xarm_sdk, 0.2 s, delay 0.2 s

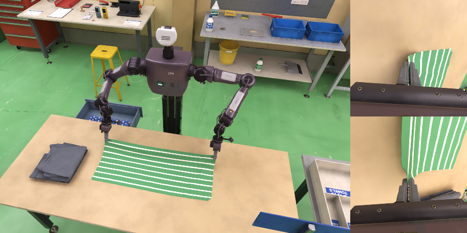R 420 -383 880, 47 -1 -88, 87 18 46, 2. L 430 391 879, 46 -1 -89, 89 -1 46, 2. Base. Camera 1377 275 2217, -69 -12 -72, -18 98 1
right.set_servo_cartesian([419.7, -382.9, 879.8, 152.6, 5.3, 98.9])
right.set_gripper_position(15)
left.set_servo_cartesian([429.9, 391.5, 879.4, 152.3, 0.0, 89.1])
left.set_gripper_position(15)
base.move(0.0, 0.0, 0.0)

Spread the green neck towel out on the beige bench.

right.set_servo_cartesian([368.6, -382.4, 848.0, 153.8, 4.1, 96.6])
right.set_gripper_position(0)
left.set_servo_cartesian([379.1, 392.9, 848.4, 153.5, 0.0, 89.1])
left.set_gripper_position(0)
base.move(0.0, 0.1, 0.0)
